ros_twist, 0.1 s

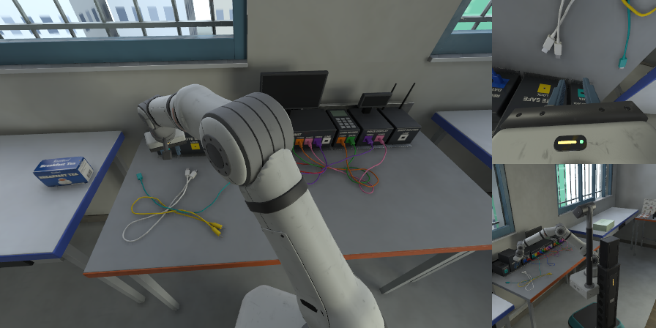R 443 589 98, 26 23 -94, -65 76 0, 34. Base. Head 17 46. Camera 1 174 604, 66 21 -72, 30 -95 0

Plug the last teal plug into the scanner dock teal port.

twist: {linear: {x: -0.137, y: 0.230, z: -0.045}, angular: {x: 0.01, y: 0.01, z: 0.31}}
gripper: {position: 0.034}
cmd_vel: {linear: {x: 0.000, y: 0.000}, angular: {z: 0.00}}
head: {pan: 0.00, tilt: 0.00}
